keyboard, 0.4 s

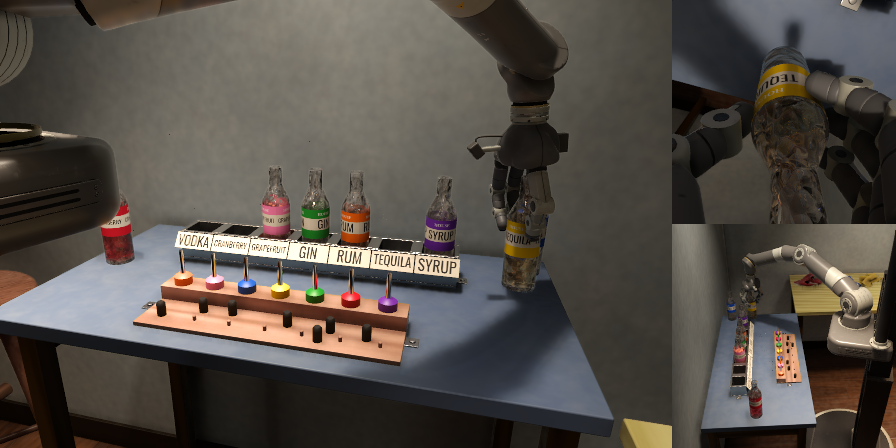R 338 253 790, 10 99 0, -2 0 100, 50, tips 0 -33 175, 30 24 176, 0 40 179, -30 27 177. Camera 406, 0 31 95, 100 -1 0

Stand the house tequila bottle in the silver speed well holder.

> a70 r44 s12 e3 x15
